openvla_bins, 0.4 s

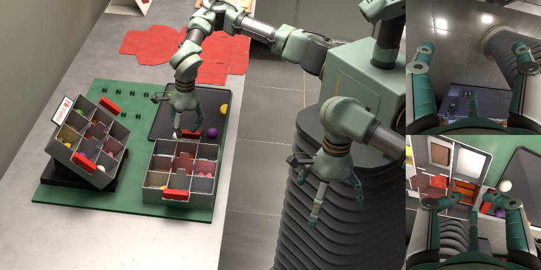R -61 -20 1918, -5 81 59, 34 -54 77, 43, tips 0 -31 147, 24 14 147, -25 15 147. L 279 151 1418, -4 80 59, -54 -52 66, 142, tips 0 82 147, 71 -41 147, -71 -41 147. Base. Camera 1259, 4 -81 -59

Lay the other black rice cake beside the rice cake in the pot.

144 112 159 123 213 190 72 128 128 128 132 130 130 124 130 129 128 128 128 128 128 128 255 128 128 128 128 128 128 128 128 128 128 128 128
